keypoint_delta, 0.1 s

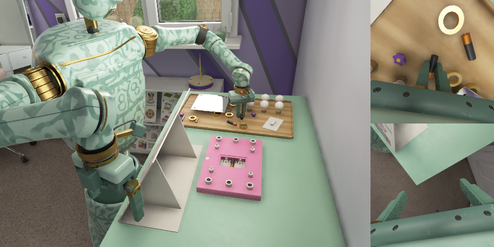R -168 418 374, 1 100 0, 85 0 -52, 110. L 218 680 1111, 1 100 -2, -100 1 -9, 13. Base. Camera 700, -4 54 84, 100 7 0

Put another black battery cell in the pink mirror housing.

R500500500 L499488500513499501488499498 B500500500
